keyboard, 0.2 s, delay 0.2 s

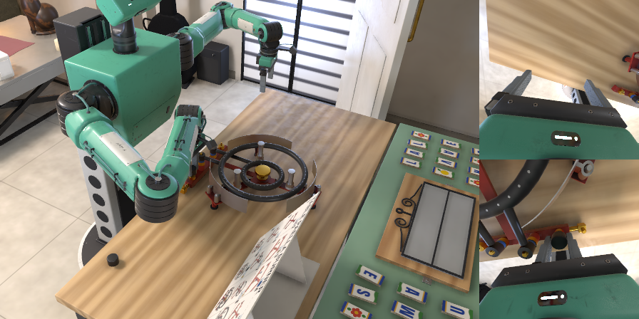R -132 940 1131, 1 100 -1, -46 -1 -89, 31. L 132 834 1555, 0 100 0, -31 0 -95, 110. Base. Camera 1006, 2 62 78, 100 -3 0

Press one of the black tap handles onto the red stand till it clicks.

R> f4 x10
